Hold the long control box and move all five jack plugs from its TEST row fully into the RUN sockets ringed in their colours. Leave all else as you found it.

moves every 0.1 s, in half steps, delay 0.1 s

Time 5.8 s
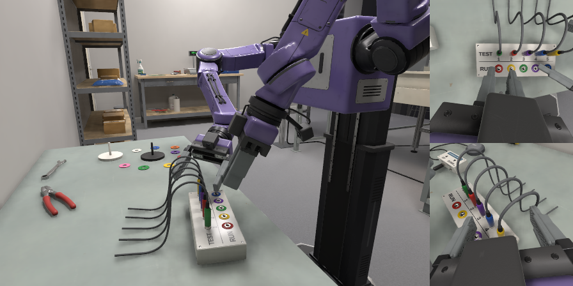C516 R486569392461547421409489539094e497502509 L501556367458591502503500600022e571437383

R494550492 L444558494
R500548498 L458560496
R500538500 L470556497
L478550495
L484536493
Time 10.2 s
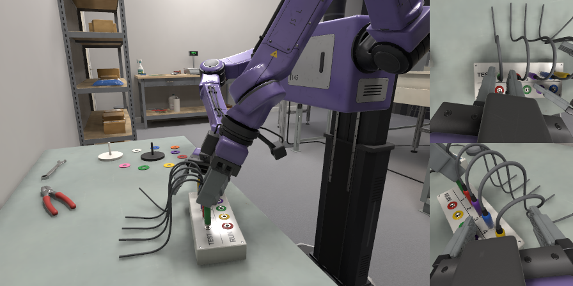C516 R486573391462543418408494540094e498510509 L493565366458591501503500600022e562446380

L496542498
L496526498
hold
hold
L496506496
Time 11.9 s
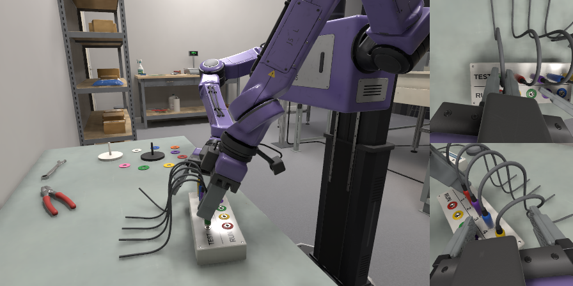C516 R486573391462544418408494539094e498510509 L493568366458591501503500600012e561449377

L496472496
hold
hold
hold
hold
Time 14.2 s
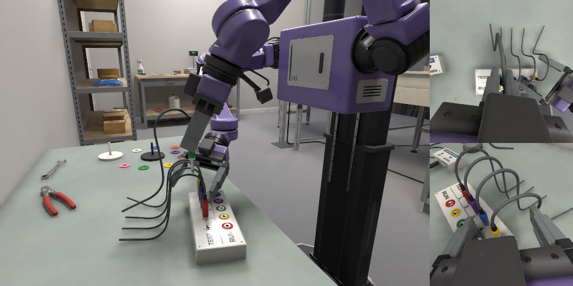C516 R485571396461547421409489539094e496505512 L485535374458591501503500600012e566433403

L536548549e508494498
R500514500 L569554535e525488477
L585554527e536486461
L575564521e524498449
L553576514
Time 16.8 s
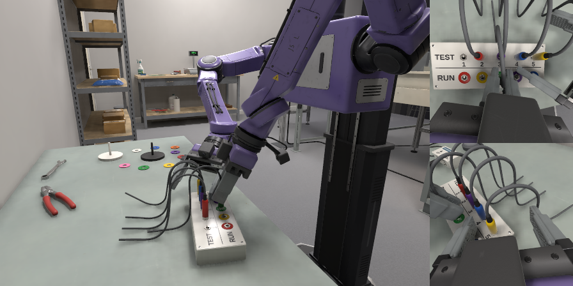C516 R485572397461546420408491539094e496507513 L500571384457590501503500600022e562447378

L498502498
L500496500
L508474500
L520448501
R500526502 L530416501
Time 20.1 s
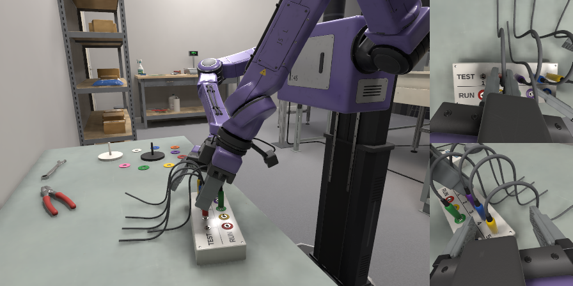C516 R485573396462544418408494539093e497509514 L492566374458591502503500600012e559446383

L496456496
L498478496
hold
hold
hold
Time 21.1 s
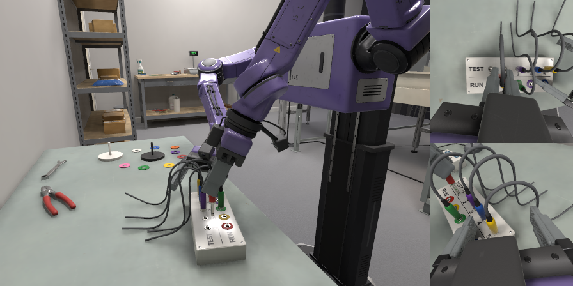C516 R485573396462544418408494540093e497509514 L498559369457590501503500600012e567440381

L523514483
L506520490
L498528494
L496536496
L496546498
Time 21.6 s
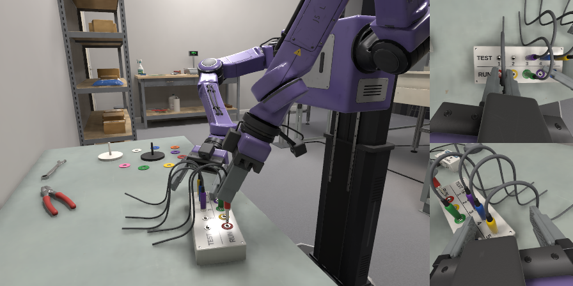C516 R485573396462544418408494540094e497509514 L503561367457590501503500600012e569442377

L496554496
L496556496
L496552496
L496550496
L496534496
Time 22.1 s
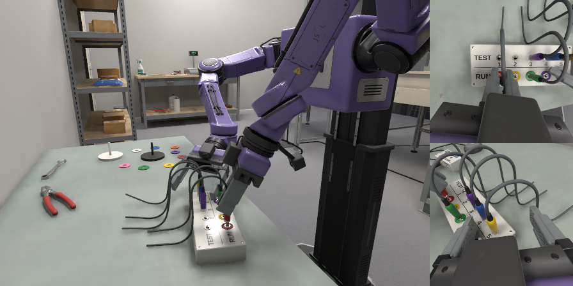C516 R485573397462543419408493540094e497509514 L503569367456590501503501600012e568448371

L496514496
L496510496
hold
hold
hold
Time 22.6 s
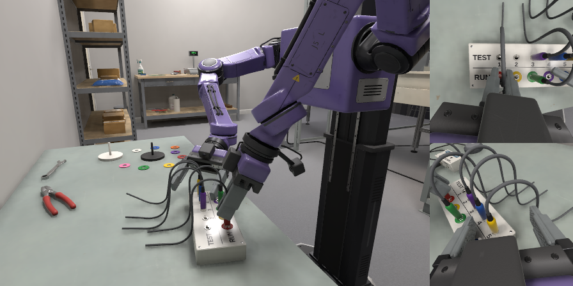C516 R485573397462544418408494539094e497509514 L503570367456590501503501600012e568448371

L496510496502500496510
hold
hold
L496504496
R494518502 L502488498
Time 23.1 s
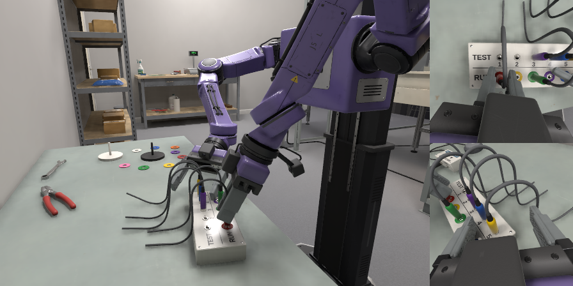C516 R485573396462544418408494539094e497509514 L503570367458591501503500600022e567448372

R494490502 L512464498500500500500
R496474512e490452500 L524432501
R499474530e489462518 L538406505
R503484538e491480528 L541398522
R503508532502502502500e497506520 L534412543
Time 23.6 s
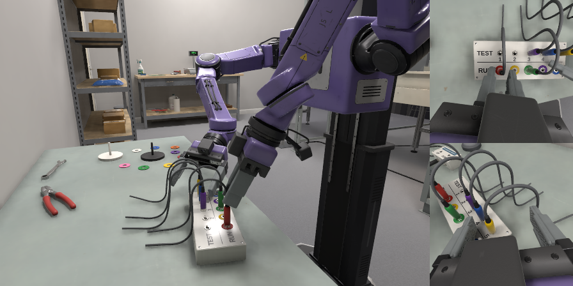C516 R484570400461547421409490539094e495503516 L507558367457590502503500600022e575437378

R501530518 L517442571
R498546506 L498472598
R498546500 L485490620
L483498635
R500538504 L475506625
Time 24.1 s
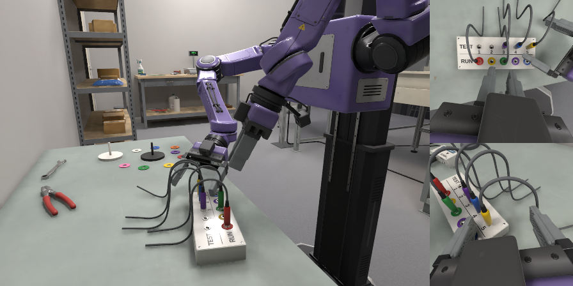C516 R485572401460544420409492540093e496508518 L508550387457590501503500600022e575429393

L464518601
L443532564
L421548529
L410564504
L416578493
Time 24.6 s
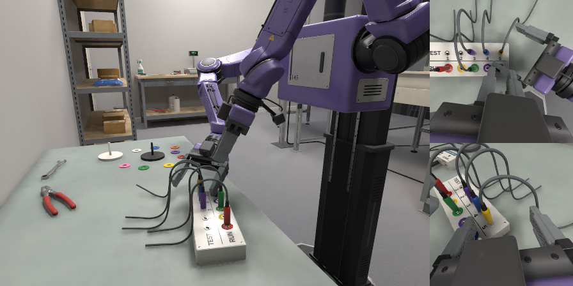C516 R485573402461544419409494540094e496509519 L496557400458591501503500600022e564434402

L432584489
L450580490
L468562491
L482540493
L490520494
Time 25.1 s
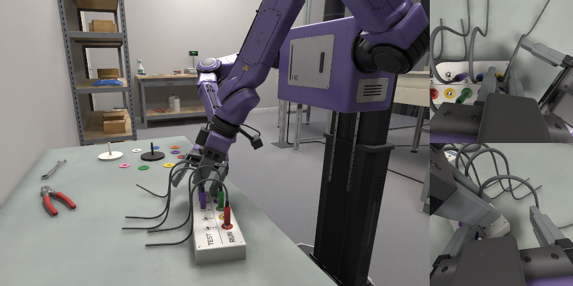C516 R485573402461544419409494540094e496509519 L488569399458591501503500600022e552446398

hold
hold
hold
L496504496500500500478
hold
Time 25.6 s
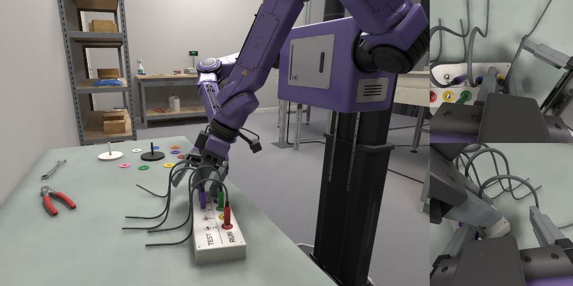C516 R485573402461544419409494540094e496509519 L488569399457590501503500600012e552447397

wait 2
L496502496
L496496496
L496488496
L496476496
L496458496
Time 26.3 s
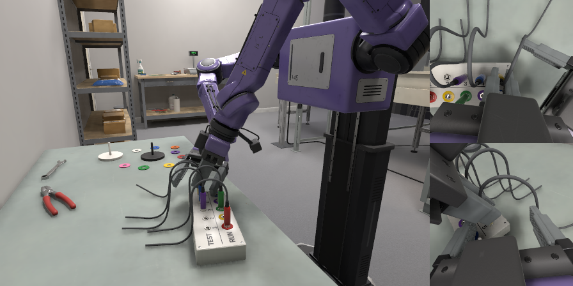C516 R485573401462544419409494540094e496509519 L488569399458591502503500600012e553446398

L496438496
L496436496
L498456496
hold
R496536502
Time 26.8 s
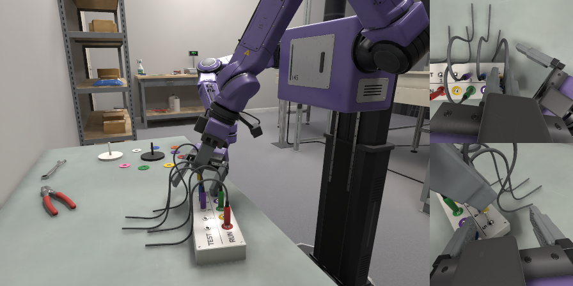C516 R485573402461543419409494540094e496509519 L488559399457590501503500600012e557439403

hold
hold
hold
hold
hold
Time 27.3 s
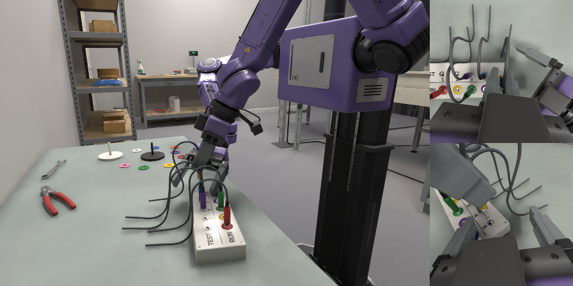C516 R485573402461543419409494540094e496509519 L488558399457590501503500600012e557439404

hold
hold
hold
L490474496e511486536
L484440495e524472561
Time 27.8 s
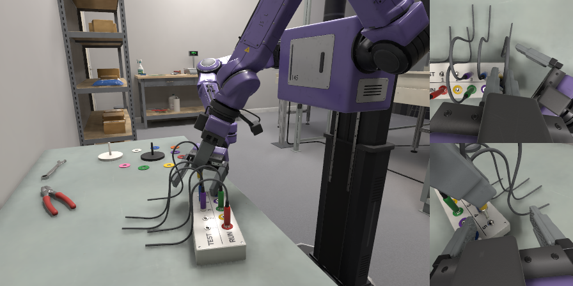C516 R485573402461543419409494540094e496509519 L488558399457590501503500600012e558439404

L478406495e539460582
L474388491e545462580
L471396479500500498500e540470556
L470416461e527480517
L475448431
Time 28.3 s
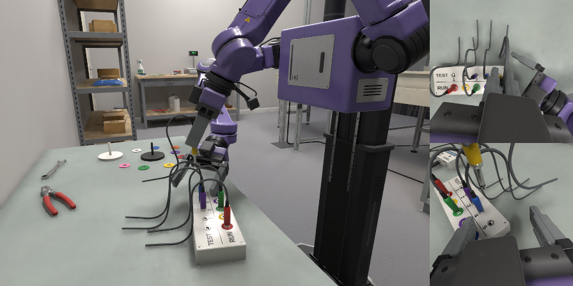C516 R485573402461543419409494540094e496509519 L485540398457590501503500600012e565432417

L484474401
L497496384
L507512382
L516538405
L523564433
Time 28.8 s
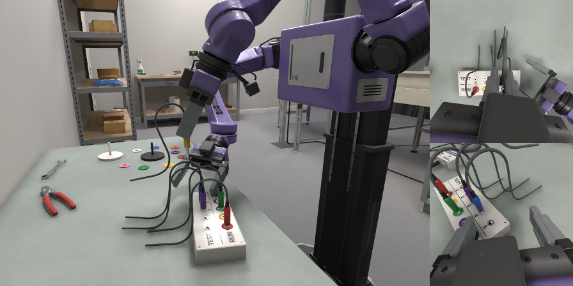C516 R485573402461543419409494540094e496509519 L484535379458591501503500600012e565433404

L531592463
L539606486
L558598500
L572578505
L570558507
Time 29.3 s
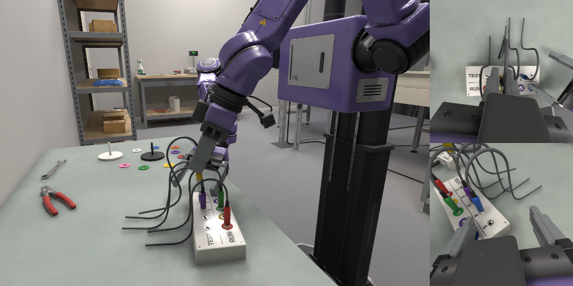C516 R485573402462543419409494540094e496509519 L492552374457590501503500600012e565437390

L554546506
L532538503
L512532500
L502530498
L498530498
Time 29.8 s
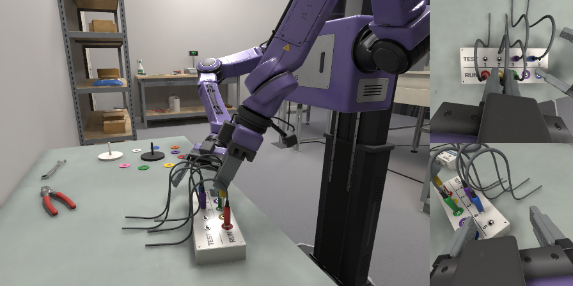C516 R485573402461543419409494540094e496509519 L501560375458591501503500600012e567439382

L496538498
L496546496
L496554496
L496554496
L496554496
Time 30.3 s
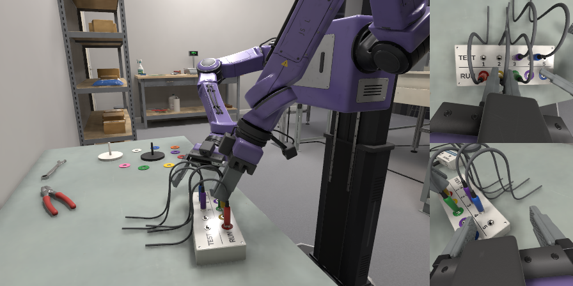C516 R485573402461543419409494540094e496509519 L501567375457590501503501600012e565445377

L496548494
L496534494
L496514496
L496510496
hold
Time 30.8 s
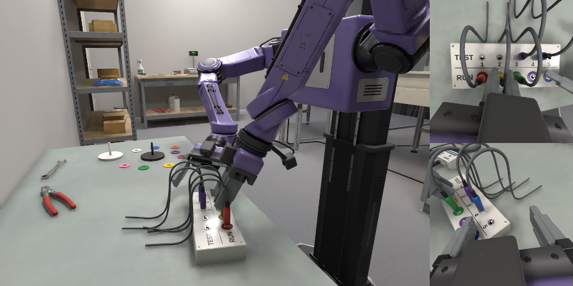C516 R485573402461543419409494540094e496509519 L501570375456590501503501600012e565447374

hold
hold
L496510496500500498510
hold
L494506496
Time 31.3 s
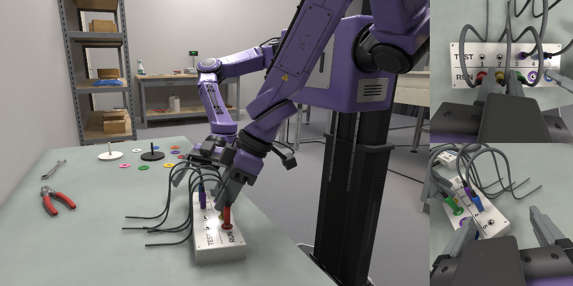C516 R485573402462543419409494540094e496509519 L501571375457590501503501600022e564448374

hold
L498498496502500498500
L508474498502496498500
L520444501502494498500
L534412505500492500500
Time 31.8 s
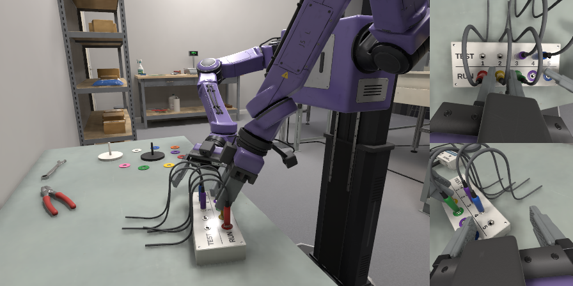C516 R485573401462544419409494540094e496509519 L503567375457590501502500600022e566444377

L539396514500490500500
L531410535500490498500
L514438561500490498500
L493472580500492498500
L471500583
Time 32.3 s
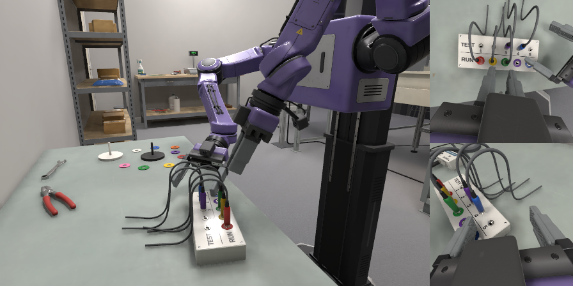C516 R485573401461543419409494540094e496509519 L508550386457590497495500600022e574430393

L442528558
L417552529
L408572504
L414586493
L434586491
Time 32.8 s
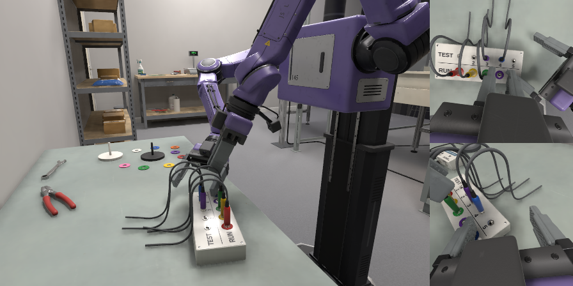C516 R485573402461543419409494540094e496509519 L495559391458591497494500600022e560438398

L454580492
L472556493
hold
L492516494
hold
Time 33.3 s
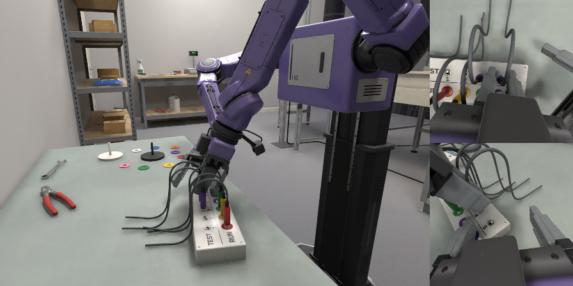C516 R485573402462543419409494540094e496509519 L489569390457590497494500600022e553447394

hold
hold
L496504496500500498478
hold
hold
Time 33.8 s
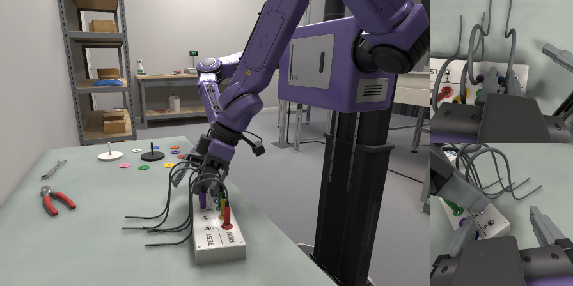C516 R485573402461543419409494540094e496509519 L489569390458591497494500600012e553447395

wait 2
L496498496
L496492496
L496482496
L496470496
L496452496500500502500
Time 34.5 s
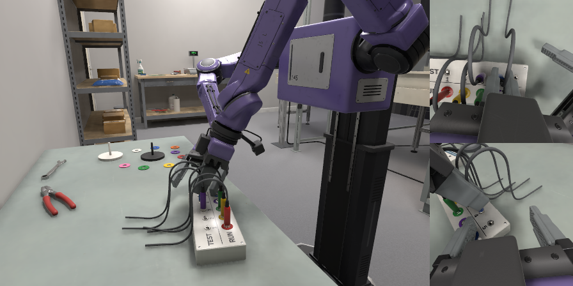C516 R485573401462543419409494540094e496509519 L489567390458591498494500600012e553446396

L496444496
L496454496e523468533
Le511482526
L496496498
hold
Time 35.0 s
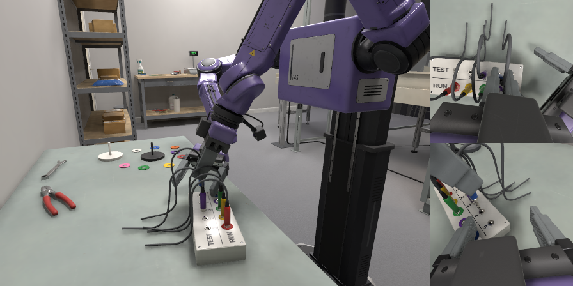C516 R485573401461543419409494540094e496509519 L489560390457590497494500600012e557440401

hold
hold
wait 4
L494504498
hold
hold
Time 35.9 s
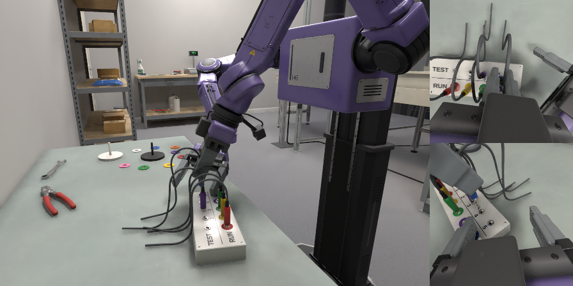C516 R485573401461543419409494540094e496509519 L489560391457590497494500600012e557440401

hold
R496506504 L500500500
R492480506 L506498506
R476472511 L510496510
R457472518 L511496516
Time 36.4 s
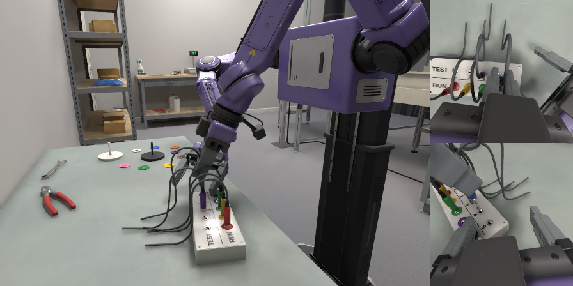C516 R483571402461546421409491540094e495505519 L490560391458591498494500600012e558439402

R443482524e493478524 L515496521
R437496522e497498524 L515496523
R449518512 L515500521
R468536507 L513500519
R488536502 L515502519
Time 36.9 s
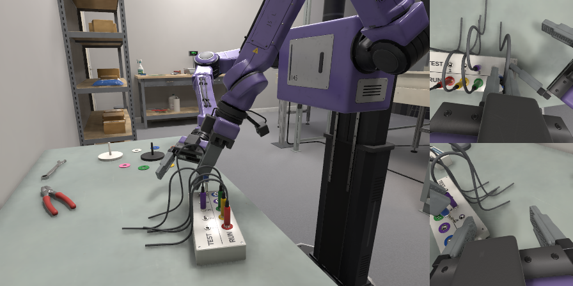C516 R473572405460547421409490540094e494504522 L493559395458591498494500600012e559438402

L517500519
L517498519
L515500517
L514502513
L512502510
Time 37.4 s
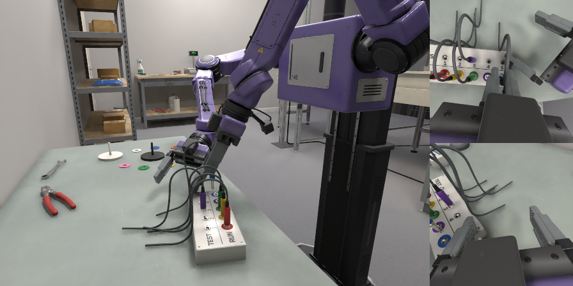C516 R474572405460546420409491540094e495506522 L496559399457590497494500600012e561436402

L510502508
L506502506
L502506504
L500510502
L500518500
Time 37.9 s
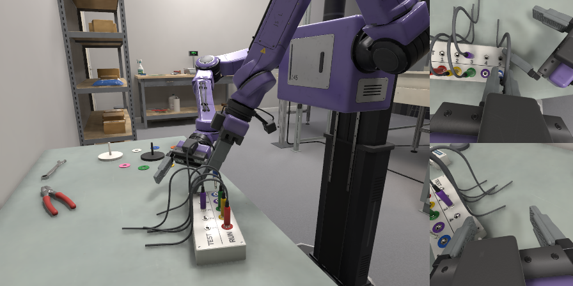C516 R474572405461546420409491540094e495506522 L498559400457590497494500600012e561436402

L500524498
L498534498
L498544498
L498550500
L498552498
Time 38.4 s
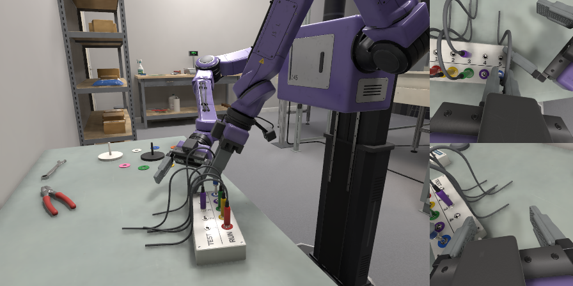C516 R474572406460546420409491540094e495506522 L498565400457590497494500600012e558441395

L500550498
L498546498
L500530498
L500510498
L500504498
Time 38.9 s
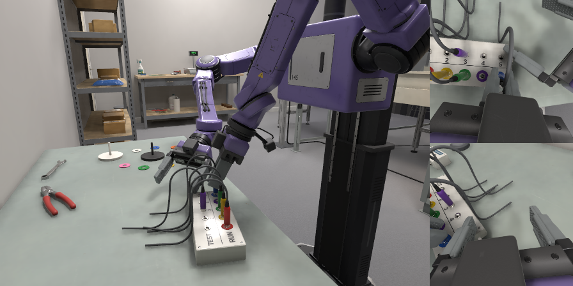C516 R474572406461546420409491540094e495506522 L498570400456590497494500600012e556445390

hold
hold
hold
L500504498500500496510
hold
L498502498500500498500
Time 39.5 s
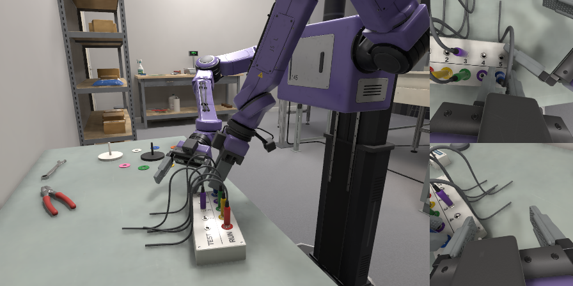C516 R474572405461546420409491540094e495506522 L498570400457590498494500600022e556445392

hold
R498504502 L502488498500498500500
R498486502 L512466500500496500500
R502476498 L524438503500494500500
R510474488 L536412505500492500500
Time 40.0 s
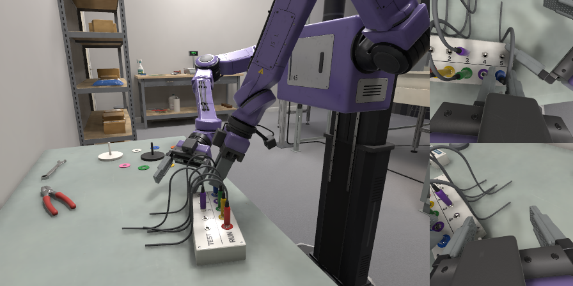C516 R473571405460547421409490540094e494504522 L499566400458591497493500600022e559441395

R517482479 L540404496500492500500
R519494467 L539414480
R513506464 L532440453
R509522472 L525466425
R505538484e509534486 L511492412
